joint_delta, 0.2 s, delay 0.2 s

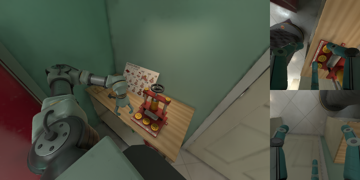R joints 82 59 -67 123 -134 134 126, 399 -288 283, 0 0 -100, 37 93 0, 142, tips 0 -82 147, 71 41 147, -71 41 147. L joints 99 84 -112 134 -130 93 77, 322 386 170, 6 1 -100, 59 80 4, 69, tips 0 43 146, 37 -21 146, -36 -21 146. Torso joints 396. Base. Head 44 39. Camera 87 60 682, 56 53 -64, 69 -72 0

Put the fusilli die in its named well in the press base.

done
